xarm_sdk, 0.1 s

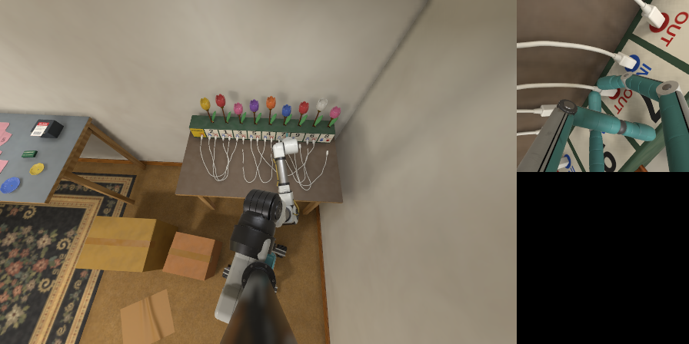R 30 -803 895, 15 -61 -77, 19 -75 63, 37, tips 0 54 154, 9 -6 195, -8 -7 195. Base. Head -72 66. Camera -12 -59 1991, 13 -39 -91, -95 -31 0
arm.set_servo_cartesian([29.5, -803.4, 894.8, 140.8, 0.2, 14.4])
arm.set_gripper_position(182)
arm.move_thumb(0.0, 53.7, 154.5)
arm.move_index(9.2, -6.3, 195.5)
arm.move_middle(-8.1, -6.7, 195.4)
base.move(0.0, 0.0, 0.0)
head.move(-72.2, 66.0)

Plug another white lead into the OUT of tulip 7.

arm.set_servo_cartesian([29.2, -801.0, 894.1, 140.2, 0.2, 14.4])
arm.set_gripper_position(109)
arm.move_thumb(0.0, 52.9, 154.0)
arm.move_index(-2.8, 1.7, 194.5)
arm.move_middle(2.9, 2.3, 194.4)
base.move(0.1, -0.2, 0.0)
